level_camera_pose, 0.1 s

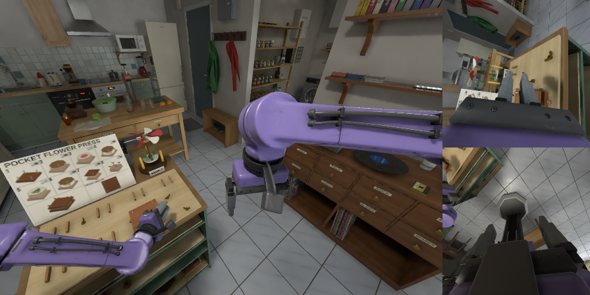R 73 310 215, 0 100 0, 99 0 14, 94. L -230 548 370, 5 33 94, 22 92 -33, 18. Camera 1537, 0 57 82, 100 0 0
R518578304500600500599500514094 L443637343505533594522592467018

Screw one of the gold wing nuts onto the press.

L449638348535557575518574436018
